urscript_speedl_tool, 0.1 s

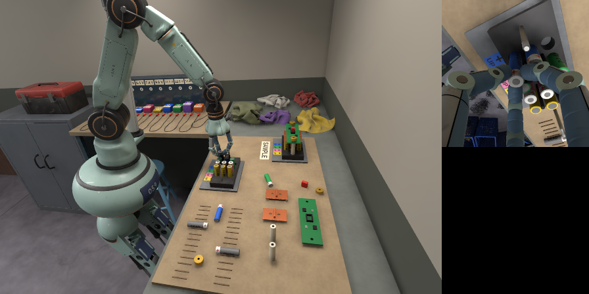R -48 505 843, 1 100 0, 38 -1 -92, 13, tips 0 -13 146, 13 7 146, -13 8 146. Base. Camera 1455, -5 50 87, 100 9 0

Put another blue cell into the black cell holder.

speedl(in_tool([0.000, 0.000, 0.000, 0.00, 0.00, 0.00]), a=5)
rq_move(255)
set_thumb([0.000, -0.044, 0.025])
set_index([0.049, 0.029, 0.029])
set_middle([-0.053, 0.034, 0.034])
set_base([0.000, 0.000, 0.00])
